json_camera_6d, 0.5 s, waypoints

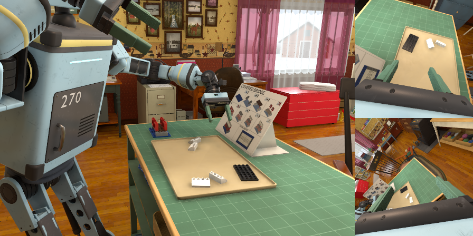R -55 -164 566, 83 49 28, -9 61 -79, 110. L 185 2 1257, 17 86 -47, -97 6 -24, 78. Base. Camera 501, 0 -97 -26
{"right": {"position": [-0.055, -0.164, 0.566], "rotation": [0.557, -0.622, -0.551, -0.095, 0.611, -0.786], "gripper": 0.110}, "left": {"position": [0.185, 0.002, 1.257], "rotation": [0.184, -0.499, -0.847, -0.968, 0.057, -0.244], "gripper": 0.078}, "base": [0.000, 0.000, 0.000]}

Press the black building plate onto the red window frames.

{"right": {"position": [-0.055, -0.164, 0.566], "rotation": [0.557, -0.621, -0.551, -0.094, 0.613, -0.785], "gripper": 0.110}, "left": {"position": [0.256, 0.118, 1.128], "rotation": [0.053, -0.298, -0.953, -0.998, 0.011, -0.059], "gripper": 0.078}, "base": [0.000, 0.000, 0.000]}
